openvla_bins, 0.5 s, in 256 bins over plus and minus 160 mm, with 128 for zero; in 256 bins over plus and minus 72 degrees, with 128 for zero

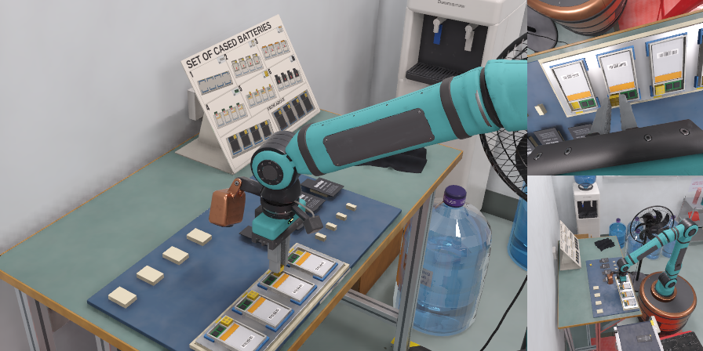R 28 164 1254, 0 85 53, -56 43 -70, 15. Camera 863, 0 -85 -53

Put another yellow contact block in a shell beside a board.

127 129 129 128 128 128 28
